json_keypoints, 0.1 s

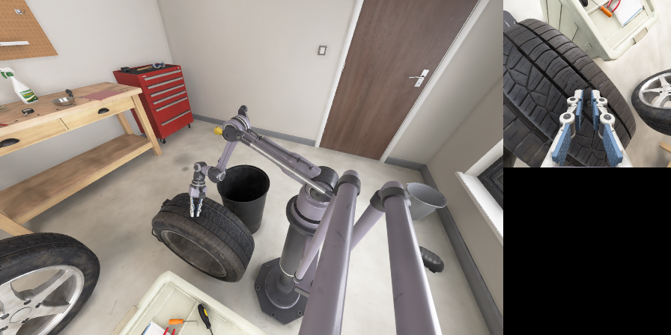R 508 76 679, -5 50 -86, 63 69 37, 13. Camera 37 403 1396, 33 -69 -64, -90 -43 0
{"arm": {"points": [514.0, 15.8, 782.8, 497.7, 64.9, 673.3, 518.4, 87.6, 685.4]}}

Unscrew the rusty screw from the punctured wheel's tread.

{"arm": {"points": [512.6, 18.3, 784.2, 495.9, 66.4, 674.3, 516.6, 89.3, 686.0]}}
